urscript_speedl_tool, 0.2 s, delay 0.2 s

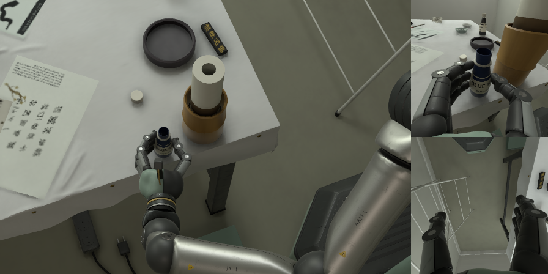R 431 1009 992, 0 100 0, -93 0 -36, 126, tips 0 -75 145, 23 74 147, 0 74 147, -23 74 147. L -32 1282 557, -2 26 97, 100 2 1, 33, tips 0 28 145, 23 -17 147, 0 -23 146, -23 -25 147. Camera 2094, 4 91 41, 100 -5 0

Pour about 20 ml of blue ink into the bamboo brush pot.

speedl(in_tool([0.000, 0.000, 0.000, 0.00, 0.00, 0.00]), a=5) # right
rq_move(0) # right
set_thumb([0.000, 0.000, 0.000]) # right
set_index([0.000, 0.000, 0.000]) # right
set_middle([0.000, 0.000, 0.000]) # right
set_ring([0.000, 0.000, 0.000]) # right
speedl(in_tool([0.073, -0.037, 0.034, -0.03, 0.04, 0.60]), a=5) # left
rq_move(220) # left
set_thumb([0.000, -0.015, -0.005]) # left
set_index([0.000, 0.008, -0.008]) # left
set_middle([0.000, 0.013, -0.005]) # left
set_ring([0.000, 0.012, -0.004]) # left
